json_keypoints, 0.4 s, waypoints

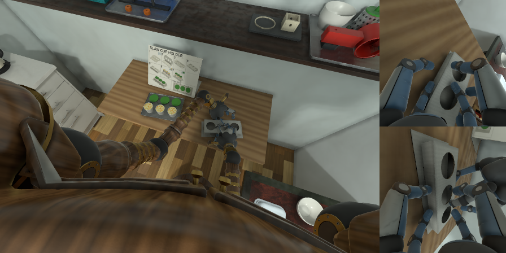R 534 -114 905, 78 15 -61, 55 -61 57, 77, tips 0 -50 178, 47 0 177, 0 47 178, -51 -2 178. L 642 -124 905, 4 -67 -74, 9 -74 67, 66, tips 0 42 179, 42 0 179, 1 -44 179, -45 1 179. Camera 93 14 1821, 42 11 -90, 24 -97 0
{"right": {"points": [440.5, -132.0, 977.6, 507.5, -84.9, 877.3, 561.3, -144.1, 932.6], "thumb": [0.0, -50.3, 178.1], "index": [46.7, 0.2, 177.4], "middle": [0.4, 46.6, 177.6], "ring": [-50.6, -2.2, 178.0]}, "left": {"points": [636.8, -43.3, 994.0, 645.7, -155.3, 933.8, 638.1, -92.0, 876.2], "thumb": [0.0, 41.7, 179.0], "index": [42.1, -0.5, 178.7], "middle": [1.4, -43.8, 179.4], "ring": [-44.6, 0.5, 178.9]}}

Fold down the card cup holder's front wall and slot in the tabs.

{"right": {"points": [441.2, -130.6, 972.6, 506.2, -82.1, 871.1, 562.2, -143.4, 927.0], "thumb": [0.0, -49.7, 178.7], "index": [49.9, 0.2, 178.7], "middle": [0.4, 49.7, 178.5], "ring": [-49.6, -0.2, 178.1]}, "left": {"points": [621.8, -46.7, 990.4, 634.3, -152.2, 924.3, 629.8, -99.4, 877.2], "thumb": [0.0, 41.7, 178.9], "index": [42.2, -0.5, 178.7], "middle": [-18.8, -34.9, 175.5], "ring": [-47.1, -8.5, 181.0]}}
